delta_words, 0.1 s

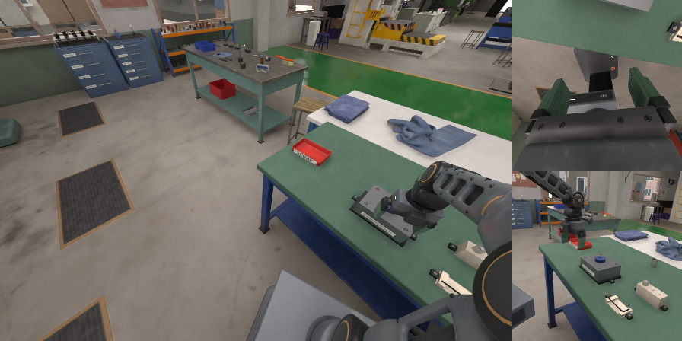R 428 481 243, 0 100 0, 88 0 -47, 94. Base. Camera 684, 0 73 68, 100 0 0

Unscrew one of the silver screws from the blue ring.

R away 1 tipaway 0 B551501530
